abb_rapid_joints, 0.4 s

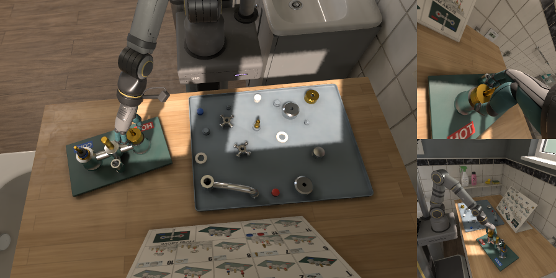R joints 3 8 -31 128 3 9 4, 409 -224 932, 0 1 -100, 77 -63 -1, 34, tips 12 17 104, 20 65 105, 5 63 105. Torso joints 537. Base. Camera 747 -16 1600, -42 0 -91, 7 100 -3
MoveAbsJ [2.7,8.0,-31.4,127.7,2.7,9.2,4.4], vmax, fine, tool0;
g_MoveTo 34.2;
Set_thumb [12.1,17.5,104.3];
Set_index [20.0,65.1,105.2];
Set_middle [4.8,63.4,104.9];
Set_torso [536.9];
Set_base [0.0,0.0,0.0];

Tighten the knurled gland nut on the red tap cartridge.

MoveAbsJ [-26.7,14.8,-58.1,126.1,-14.0,12.9,39.4], vmax, fine, tool0;
g_MoveTo 19.6;
Set_thumb [14.5,34.7,100.4];
Set_index [19.1,59.2,104.6];
Set_middle [4.8,58.4,103.8];
Set_base [0.1,0.0,0.0];
